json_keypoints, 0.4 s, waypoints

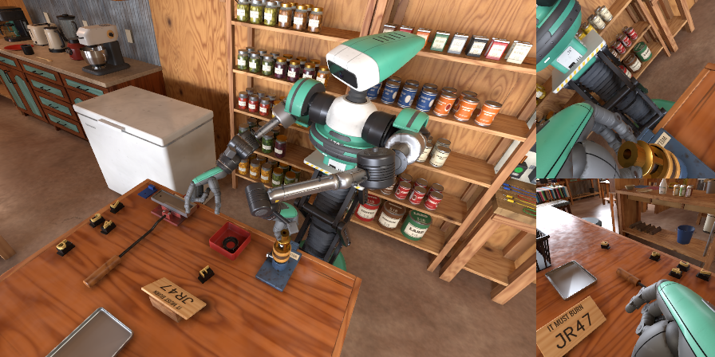R 613 -159 211, 48 40 -78, 64 -77 0, 48, tips 15 3 125, 15 90 126, 7 43 74, -10 41 66, -21 40 59. L 491 60 168, 1 -2 -100, 99 -11 1, 18, tips 16 -29 124, 25 -64 125, 5 -60 124, -10 -43 55, -22 -42 51. Base. Camera 944 329 794, -62 -47 -62, -64 77 6
{"right": {"points": [554.9, -206.4, 305.2, 591.1, -132.3, 211.5, 634.6, -185.1, 211.5], "thumb": [15.0, 3.2, 124.8], "index": [14.8, 90.2, 125.7], "middle": [6.7, 43.1, 73.9], "ring": [-9.9, 40.7, 65.6], "little": [-21.1, 39.6, 59.2]}, "left": {"points": [490.3, 62.6, 288.4, 510.1, 57.8, 168.6, 472.0, 62.1, 168.2], "thumb": [15.9, -28.8, 124.4], "index": [24.9, -64.5, 125.3], "middle": [4.9, -59.7, 124.0], "ring": [-9.9, -43.4, 55.3], "little": [-22.0, -42.2, 50.6]}, "base": [0.0, 0.0, 0.000]}

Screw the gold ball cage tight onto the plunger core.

{"right": {"points": [553.8, -206.0, 306.2, 590.1, -131.9, 212.6, 633.6, -184.7, 212.6], "thumb": [15.6, 3.3, 124.8], "index": [14.9, 90.0, 125.7], "middle": [6.7, 43.1, 74.0], "ring": [-10.0, 40.6, 65.0], "little": [-20.8, 39.6, 59.2]}, "left": {"points": [488.5, 64.1, 288.4, 510.9, 60.9, 168.7, 468.5, 65.5, 168.2], "thumb": [16.7, -25.9, 124.5], "index": [24.9, -66.7, 125.5], "middle": [4.5, -62.0, 123.9], "ring": [-9.9, -43.4, 54.3], "little": [-21.5, -41.9, 51.0]}, "base": [0.1, 0.1, 0.000]}
